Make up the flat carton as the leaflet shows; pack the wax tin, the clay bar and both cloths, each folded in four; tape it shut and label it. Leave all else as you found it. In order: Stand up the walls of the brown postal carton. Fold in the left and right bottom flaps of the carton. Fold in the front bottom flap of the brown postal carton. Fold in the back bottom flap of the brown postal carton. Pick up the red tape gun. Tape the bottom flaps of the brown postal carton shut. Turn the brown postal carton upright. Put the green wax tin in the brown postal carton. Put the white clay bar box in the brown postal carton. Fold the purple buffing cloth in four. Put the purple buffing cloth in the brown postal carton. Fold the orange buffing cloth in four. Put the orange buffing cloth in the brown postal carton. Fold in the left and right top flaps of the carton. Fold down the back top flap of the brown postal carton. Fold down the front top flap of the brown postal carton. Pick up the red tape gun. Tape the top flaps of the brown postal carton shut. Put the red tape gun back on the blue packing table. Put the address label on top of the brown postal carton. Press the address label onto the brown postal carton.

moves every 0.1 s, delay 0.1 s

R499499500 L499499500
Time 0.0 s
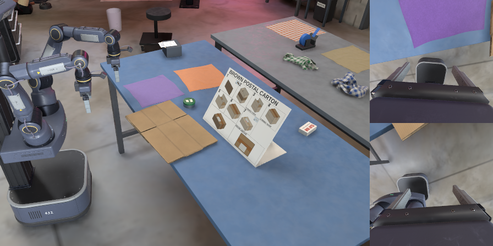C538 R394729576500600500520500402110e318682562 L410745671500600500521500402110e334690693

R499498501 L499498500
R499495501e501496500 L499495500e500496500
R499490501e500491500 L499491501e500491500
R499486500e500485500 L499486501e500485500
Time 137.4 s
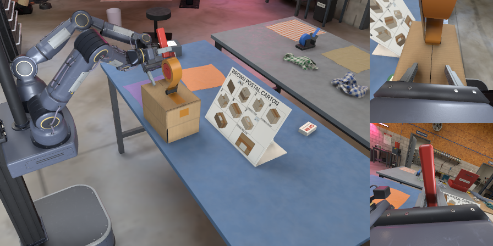C538 R488672610585500552547458422022e426627517 L476722615540564434415500448070e381653642

Re502505497
R500499500e499506497 L499502500e500504497
R499499500e496507496 Le500506496
Re495509495 Le499508497
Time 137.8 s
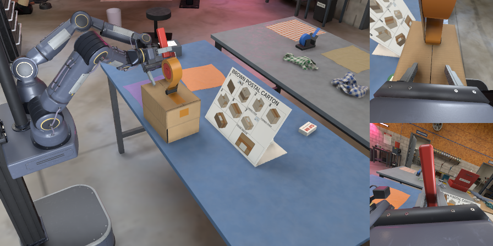C538 R488672610585500552547458422022e426628516 L476722616540564434415500448070e381654642

Re493511495 Le498511497
Re492513494 Le498512496
Re491514494 Le497513496
Re491515494 Le497514496
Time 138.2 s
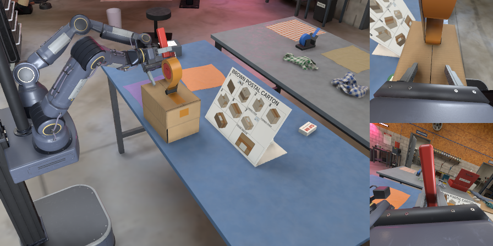C538 R488672610586500552547459422022e422632514 L476722615540564434415500448070e380658640

Re492516494 Le497514496
Re492516494 Le498515496
Re492516495 Le498515496
Re493515496 Le499514496
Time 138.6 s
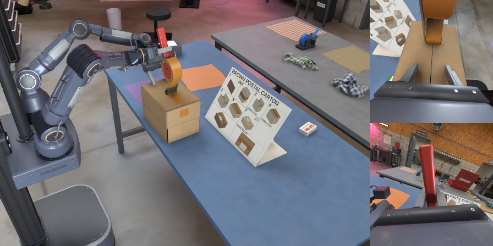C538 R488672610586500552547459422022e419638511 L476722615540564434415500448070e379663639

R499500499e495512497 Le499511497
Re497510497 Le500510498
Re498508498 L498503499e500508498
Le501505499
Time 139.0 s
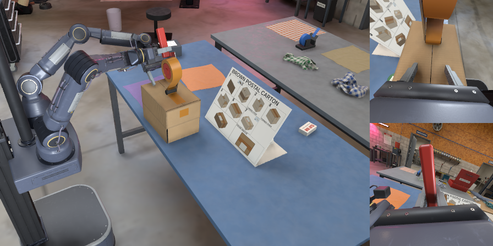C538 R488672610585500552547459422022e416643510 L476722616540564434415500448070e378668638

hold
hold
R500501500 L495496501497495498500
L492490502495490495500
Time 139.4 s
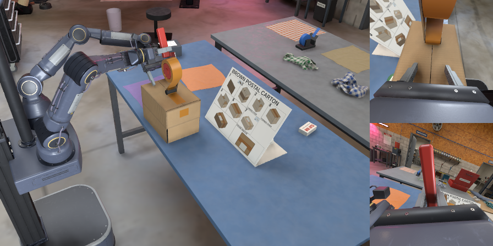C538 R488672610585500552547459422022e415644509 L476722615541564434415500447070e377669638

R499502500 L490487501494487494500
L492490497494487493500
L493494495494486493500
L494496494494486493500
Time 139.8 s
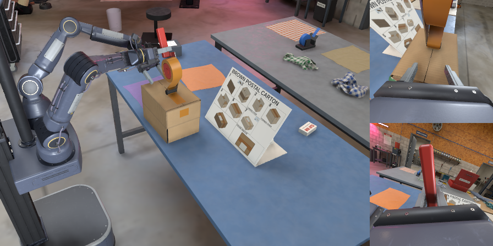C538 R488672610585500552547459422022e415644509 L473718615558553438426502433070e367661641

L494497493494486493500
L494497493494485493500
L493497493495485493500
L494498493495486493500
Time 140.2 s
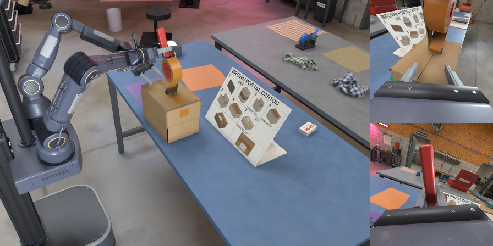C538 R488672610585500552547458422022e415644510 L471717613575542448442502418070e358657645

L496499495496489495500
L497501495497492497500
L498503492498493497500
L497502493498493497500
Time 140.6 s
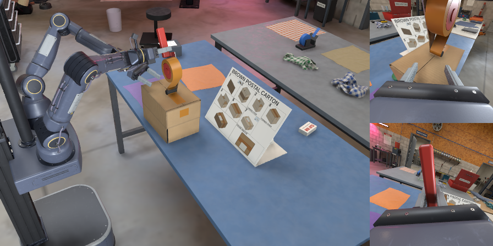C538 R488672610585500552547458422022e415644510 L469717610584534458455501411070e352663655

L497500494498492497500
L499496495499490496500e508586534
L501495493499488495500
L503497491499486494500
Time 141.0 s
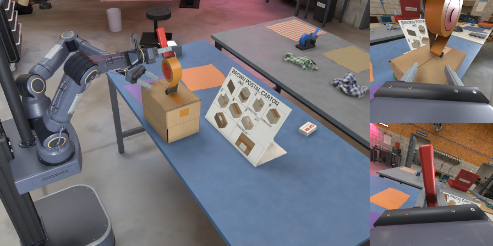C538 R488672610585500552547458422022e415644509 L469717608590530469467501406070e353693672

L503498488499485494500
L503499487499485495500
L503500487499485495500e530524484
L503501487499485495500e532522480
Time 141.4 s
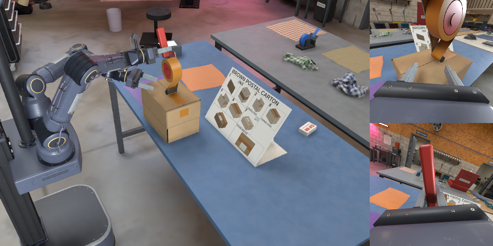C538 R488672610585500552547458422022e415644510 L470717604597523488487501401070e362710671

L502501488500485496500e531516479
L502502488500486496500
L504503486500486496500
L506504486500487497500
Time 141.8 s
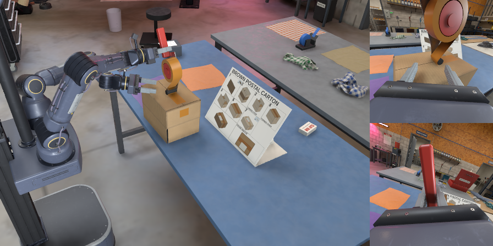C538 R488672610585500552547458422022e415644510 L471718599598517508508500400070e375717663

L505503488500490498500
L502501493500494499500
hold
hold
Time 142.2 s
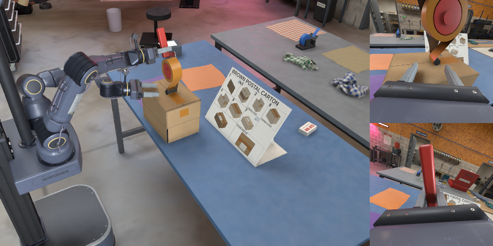C538 R488672610585500552547459422022e415644509 L473719595597514520520500402070e384718654

L499500500
Le500513499
Le501529496
Le501540493
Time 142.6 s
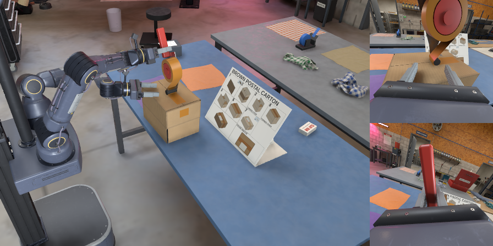C538 R488672610585500552547459422022e415644510 L473719595597514520520500402070e384720653

Le501542490
L499499500e500541488
Le500539484
L499499500e499539482
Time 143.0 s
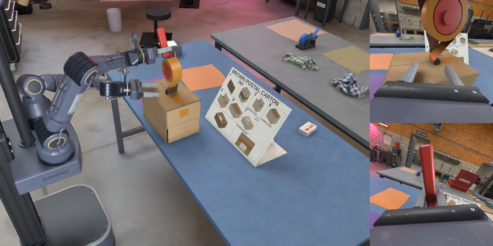C538 R488672610585500552547459422022e415644509 L473719595597515520520500402070e385736649

L499500500500500499500e498537480
Le498525486
L499499500
hold
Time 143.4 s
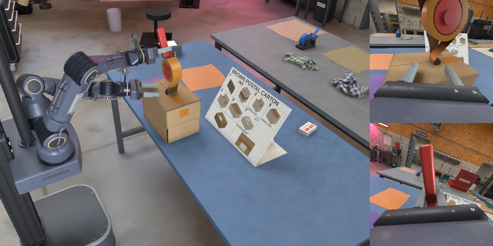C538 R488672610585500552547459422022e415644510 L473719595597514520520500402070e384750642

hold
hold
R499502500 L499502500
R498502501 L499505500e498498505
R498502503 L499507499e498495507
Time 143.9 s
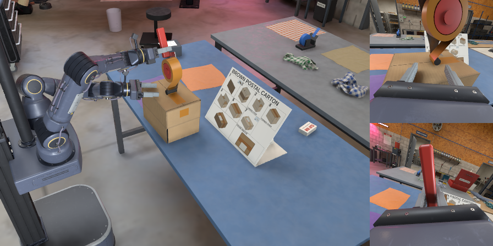C538 R488672610585500552547458422022e415644510 L473720595597514520520500402070e384751642

R497502504 L499507500e498494507
R493502509500499500500
R489503515499499500500
R488503519499500500500
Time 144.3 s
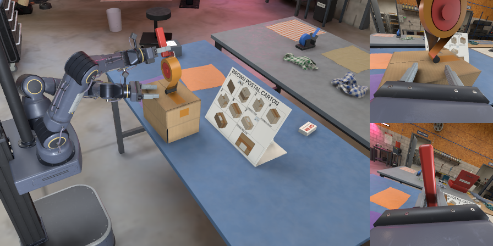C538 R486672612585500553547456424022e416644511 L473721595597513520520500402070e383749645

R488503519499500499500
R488503518499500499500
R488503518499500499500
R488503518500500500500
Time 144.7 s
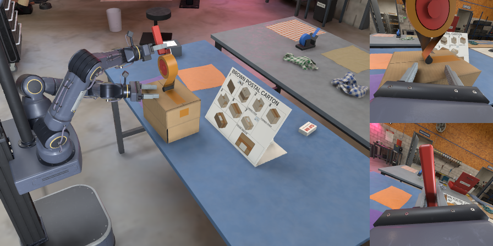C538 R481673620585500552546451425022e417645517 L473721595597513520520500402070e383749645

R488503518500500500500
R487503519499500500500
R487504519499500499500
R487504519499500499500
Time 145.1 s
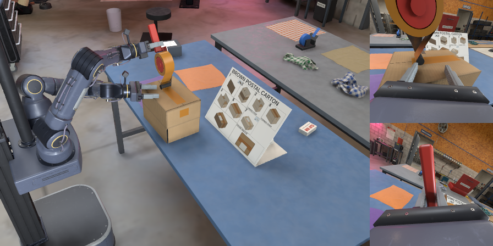C538 R477674627585500552544447427022e417646523 L473721595597513520520500402070e383749645

R487505520498500499500
R486506521498500499500
R486506521497500498500e504508520
R487506520497500498500
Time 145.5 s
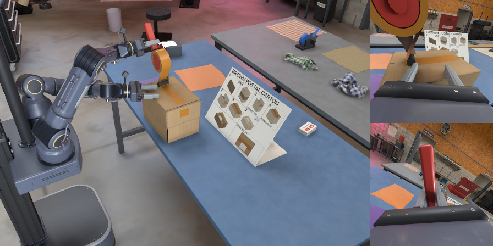C538 R472676636585500552542441431022e417648531 L473721595597513520520500402070e383749645

R487506520498500499500 L500502499
R487505520498500499500
R487505520498500499500
R487505520498499498500
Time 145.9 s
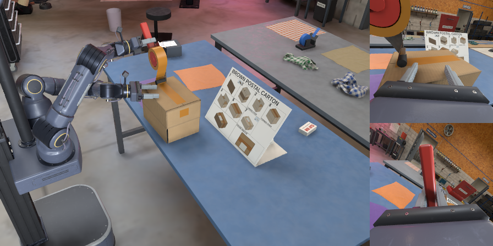C538 R467678644586500552539434435022e417651539 L473721595597513520520500402070e383749645

R487505519498499498500
R490504514499500499500
R493502509
R495501506501500501500
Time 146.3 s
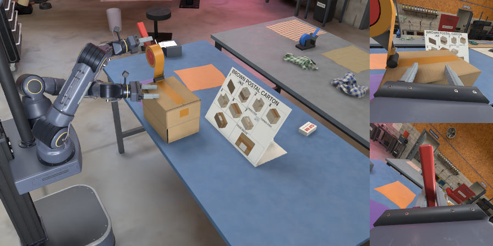C538 R463680651585500552537429439022e415653546 L473721595597513520520500402070e383749645

R496502505501500501500
R496502505501500500500
R496502505501500500500
R496501505
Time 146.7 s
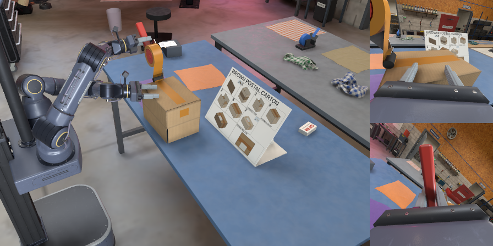C538 R461681653585500552536428441022e415654549 L473721595597513520520500402070e383749645

R497501503502500501500
R497502503
R498502502501500501500
R499502502
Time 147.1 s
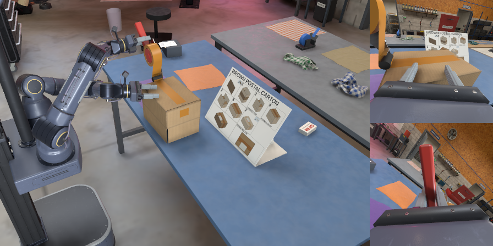C538 R460681655585500552536428441022e414654551 L473721595597513520520500402070e383749645

R500501501
R499501501
R499501500499500499500
R499502500
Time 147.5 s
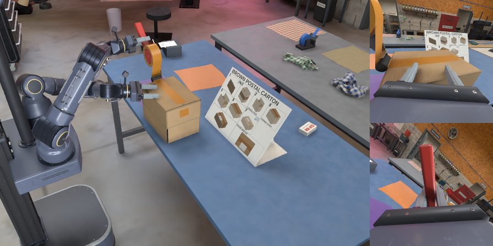C538 R459682657585500552537428441022e414655552 L473721595597513520520500402070e383749645

R499503500
R499503500499500499500
R500502500
R499501500
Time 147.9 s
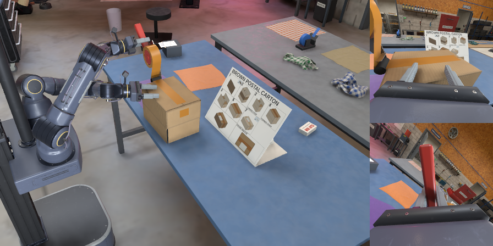C538 R459684657585501553537428441022e414656553 L473721595597513520520500402070e383749645

R499501500498500498500
R499501499
R499502499498500498500
R499502500
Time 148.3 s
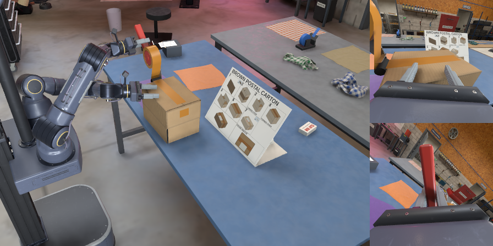C538 R459685658585500553536427442022e414656554 L473721595597513520520500402070e383749645

R499503500
R499503499
R499505499
R499506499
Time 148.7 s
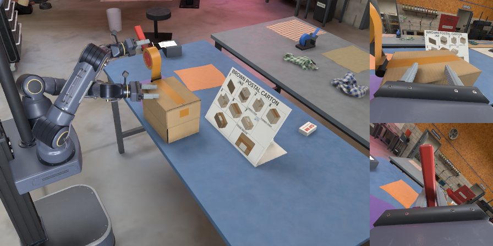C538 R458687658585500553536427442022e414657555 L473721595597513520520500402070e383749645

R499506499
hold
R499499499498500499500
hold
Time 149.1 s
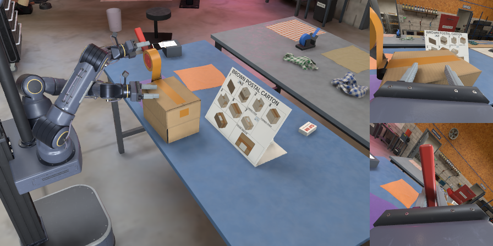C538 R458690658585500553536427442022e414658556 L473721595597513520520500402070e383749645

hold
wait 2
R500499497
hold
hold
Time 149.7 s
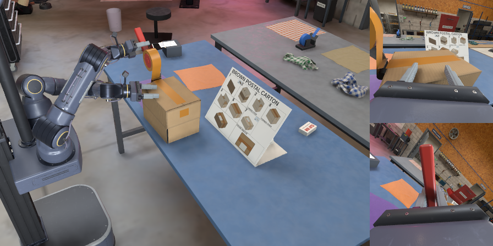C538 R458689658585500553536427442022e414658556 L473721595597513520520500402070e383749645

R500499498
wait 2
R500504498
R500510498
R500513498e505508505
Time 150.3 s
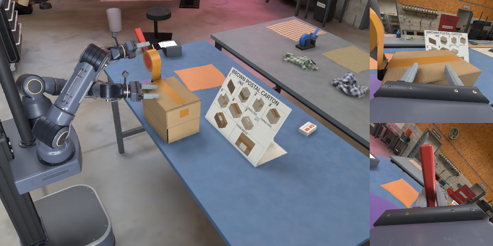C538 R458691658585500553536427442022e414658556 L473721595597513520520500402070e383749645

R500512498
R500512499498500498500
R500513498
R500513498
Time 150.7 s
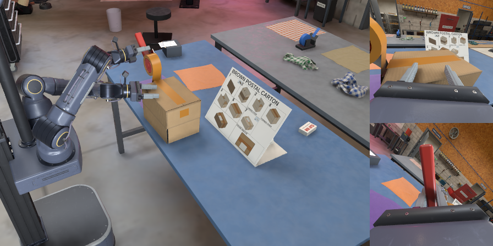C538 R458697658585500552535426442022e416660557 L473721595597513520520500402070e383749645

R500511498
R500507499
hold
hold
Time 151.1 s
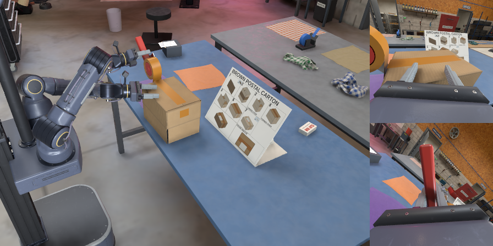C538 R459701658585500552535426442022e416662559 L473721595597513520520500402070e383749645

R499498498
R500498498499500499500
R502495494501500501500
R505492490504500502500
R506490488505500503500
R506491489505500503500
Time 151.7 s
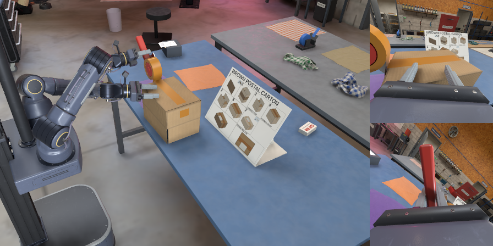C538 R460700656585500552537430439022e417661557 L473721595597513520520500402070e383749645

R506490489506500503500
R505491488506500503500
R506491488506500504500
R506492489506500504500
